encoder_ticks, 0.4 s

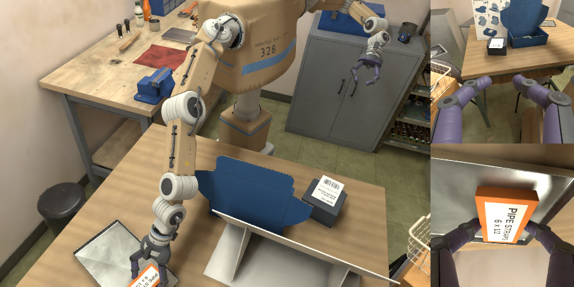R joints 63 64 -119 34 -35 4 74, 277 -818 21, 5 -50 -87, 99 11 0, 54, tips 0 -35 146, 0 36 146. L joints 53 76 -67 108 -28 38 145, 377 229 254, 20 -92 -35, -98 -21 0, 28, tips 0 22 146, 0 -23 146. Torso joints 653. Base. Camera 640 -985 887, -47 57 -68, 74 67 4
2770,2780,699,2434,1648,2096,2888,54,0,-35,146,0,36,146,2648,2916,1289,3279,1731,2484,3702,28,0,22,146,0,-23,146,653,0,0,2048

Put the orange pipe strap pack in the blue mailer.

2815,2818,703,2500,1623,2054,2873,39,0,-16,142,0,8,139,2648,2917,1289,3279,1731,2484,3702,28,0,22,145,0,-23,146,653,0,0,2048
